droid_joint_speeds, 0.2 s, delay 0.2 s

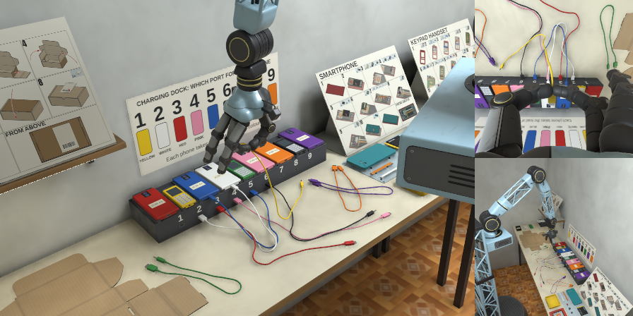R joints 10 45 2 119 -6 10 -72, 634 -87 245, 10 -1 -99, 35 94 2, 0, tips 0 -13 158, 30 104 172, 0 6 161, -30 105 172. Torso joints 793. Base. Camera 16 808 822, 52 -71 -48, -83 -55 -8

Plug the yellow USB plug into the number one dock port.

[-0.45, 0.44, -0.11, -0.43, 0.06, 0.04, 0.27, 1.00, 0.000, 0.000, 0.000, 0.000, 0.000, 0.000, 0.000, -0.008, -0.004, 0.000, 0.000, 0.000, 0.000, 0.000, 0.000, 0.00]
